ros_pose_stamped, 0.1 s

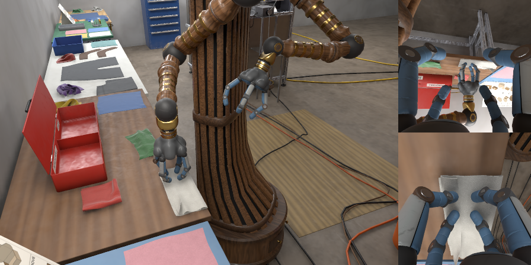R -88 -556 870, 0 0 -100, 100 3 0, 41, tips 0 -30 179, 30 0 179, 0 30 179, -29 0 178. L 70 -250 1050, -30 -49 -82, 91 13 -40, 100, tips 0 60 179, 60 0 179, 0 -60 179, -60 0 179. Base. Camera 443 -1317 1599, -41 76 -51, 89 45 -3
right_pose: {position: {x: -0.0885, y: -0.5565, z: 0.8700}, orientation: {x: 0.696, y: 0.718, z: 0.000, w: 0.002}}
right_gripper: {position: 0.0407}
right_thumb: {thumb_x: 0.0000, thumb_y: -0.0302, thumb_z: 0.1787}
right_index: {index_x: 0.0303, index_y: 0.0002, index_z: 0.1790}
right_middle: {middle_x: -0.0002, middle_y: 0.0302, middle_z: 0.1787}
right_ring: {ring_x: -0.0289, ring_y: 0.0001, ring_z: 0.1785}
left_pose: {position: {x: 0.0701, y: -0.2503, z: 1.0500}, orientation: {x: 0.588, y: 0.751, z: -0.298, w: 0.037}}
left_gripper: {position: 0.0998}
left_thumb: {thumb_x: 0.0000, thumb_y: 0.0596, thumb_z: 0.1790}
left_index: {index_x: 0.0598, index_y: 0.0000, index_z: 0.1790}
left_middle: {middle_x: 0.0000, middle_y: -0.0598, middle_z: 0.1791}
left_ring: {ring_x: -0.0598, ring_y: 0.0003, ring_z: 0.1787}
base: {forward: 0.0000, left: 0.0000, turn_left: 0.000}

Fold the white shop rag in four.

right_pose: {position: {x: -0.0895, y: -0.5574, z: 0.8684}, orientation: {x: 0.696, y: 0.718, z: 0.000, w: 0.001}}
right_gripper: {position: 0.0456}
right_thumb: {thumb_x: 0.0000, thumb_y: -0.0327, thumb_z: 0.1788}
right_index: {index_x: 0.0327, index_y: 0.0002, index_z: 0.1789}
right_middle: {middle_x: -0.0002, middle_y: 0.0326, middle_z: 0.1788}
right_ring: {ring_x: -0.0339, ring_y: 0.0001, ring_z: 0.1785}
left_pose: {position: {x: 0.0702, y: -0.2503, z: 1.0499}, orientation: {x: 0.588, y: 0.751, z: -0.298, w: 0.037}}
left_gripper: {position: 0.1002}
left_thumb: {thumb_x: 0.0000, thumb_y: 0.0603, thumb_z: 0.1790}
left_index: {index_x: 0.0600, index_y: 0.0000, index_z: 0.1790}
left_middle: {middle_x: 0.0000, middle_y: -0.0600, middle_z: 0.1791}
left_ring: {ring_x: -0.0601, ring_y: 0.0003, ring_z: 0.1787}
